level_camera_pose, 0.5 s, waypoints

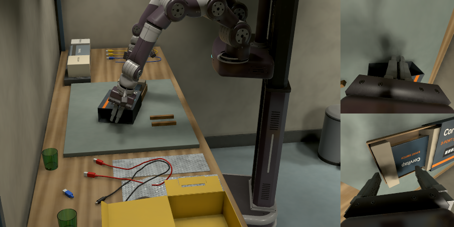R -185 730 1898, -24 92 -32, -12 -35 -93, 94. L -210 770 1548, -34 94 5, -93 -34 12, 10. Base. Camera 824, 1 43 90, 100 -1 0
R454683725476592468488465407094 L447693637466594505407466512010 B500500500

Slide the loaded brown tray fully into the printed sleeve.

R453682717476592469489465407094 L448693639466594505407466512009
